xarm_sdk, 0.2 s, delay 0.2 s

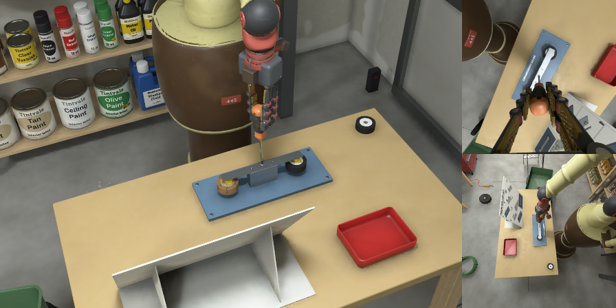R 471 4 243, 1 0 -100, 83 56 1, 30. Base. Camera 1492 -328 1166, -70 17 -70, 28 96 -4
arm.set_servo_cartesian([471.3, 4.2, 243.4, 179.5, 0.3, 123.8])
arm.set_gripper_position(195)
base.move(0.0, 0.0, 0.0)

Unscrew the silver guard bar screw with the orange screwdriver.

arm.set_servo_cartesian([473.2, 8.1, 241.0, 179.8, 0.5, 178.1])
arm.set_gripper_position(134)
base.move(0.1, 0.1, 0.0)
